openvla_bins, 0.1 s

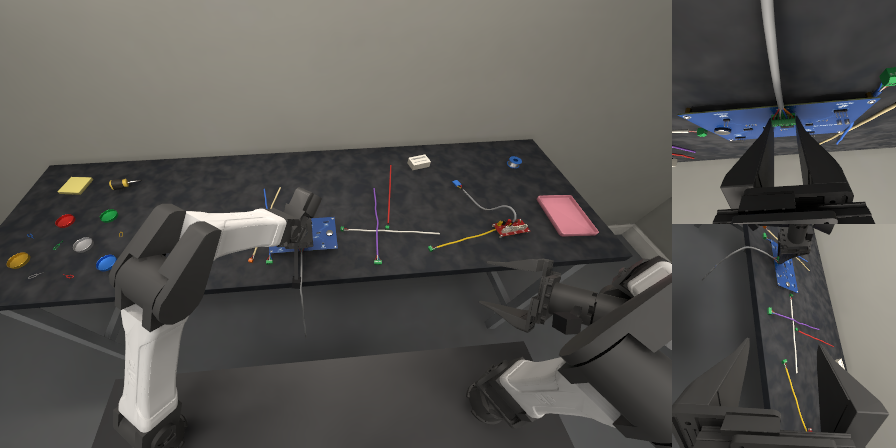R 291 113 525, -67 -15 72, 16 -98 -6, 75. L -102 57 807, -5 0 100, -100 7 -5, 24. Head -5 52. Camera 1499, 0 -61 -79

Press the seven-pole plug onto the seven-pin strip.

128 128 128 128 128 128 255 128 128 128 128 128 129 48 128 128
